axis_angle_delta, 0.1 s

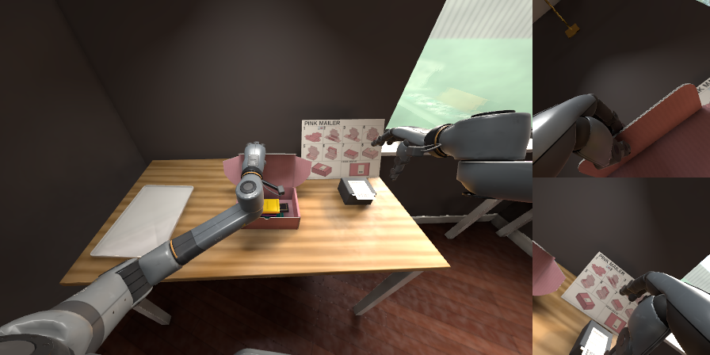R 583 -284 1140, 31 3 -95, 94 11 31, 96, tips 17 -13 122, 29 105 124, 6 107 124, -18 107 121. L 682 92 1060, 85 8 -52, -52 -4 -85, 0, tips 17 -40 123, 24 -54 124, 6 -54 124, -13 -54 121. Base. Head 6 41. Camera 132 9 1428, 75 8 -66, 11 -99 0

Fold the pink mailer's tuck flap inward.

right position: 0.1 0.0 0.0; rotation: -0.64 0.73 -0.24 0.1; thumb: 0.0 0.0 0.0; index: 0.0 0.2 -0.1; middle: 0.0 0.0 0.0; ring: 0.0 0.0 0.0
left position: -1.2 0.1 -2.3; rotation: 0.04 -1.00 0.07 7.0; thumb: 0.3 -2.1 -0.9; index: -0.1 1.1 -0.4; middle: 0.0 0.7 -0.3; ring: 0.0 0.5 -0.2
base: 0.0 0.0 0.0
head: 0.0 0.1
